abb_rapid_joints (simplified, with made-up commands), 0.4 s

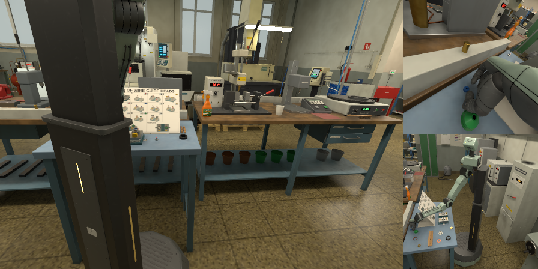R joints -62 34 56 -38 -83 101, 500 523 874, 12 18 -98, 84 -54 0, 12, tips 22 34 128, 23 79 131, 8 52 89, -13 48 80. Torso joints 733. Base. Camera -516 -535 1320, 87 33 -37, 37 -93 5
MoveAbsJ [-62.2,33.9,56.2,-38.2,-82.9,101.4], v10, fine, tool0;
g_MoveTo 12.4;
Set_thumb [22.1,34.1,128.3];
Set_index [23.1,78.8,130.6];
Set_middle [8.3,52.3,89.0];
Set_ring [-13.3,48.3,79.7];
Set_torso [732.5];
Set_base [0.0,0.0,0.0];

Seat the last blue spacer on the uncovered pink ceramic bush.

MoveAbsJ [-62.3,36.3,49.4,-38.7,-79.4,104.2], v80, fine, tool0;
g_MoveTo 8.2;
Set_thumb [22.1,36.6,128.4];
Set_index [23.3,75.6,130.6];
Set_middle [8.3,52.3,90.0];
Set_ring [-13.3,48.3,80.7];
Set_base [0.1,0.0,0.0];
